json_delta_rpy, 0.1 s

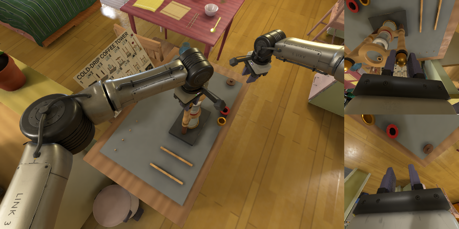R 599 -460 256, 0 0 -100, 100 1 0, 33. L 497 -147 332, 0 0 -100, -42 91 0, 29. Base. Head -15 63. Camera 221 -16 837, 43 -11 -89, -25 -97 0

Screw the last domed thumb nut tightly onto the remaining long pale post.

{"left": {"rotation": {"roll": 0.0, "pitch": 0.0, "yaw": 11.2}}}
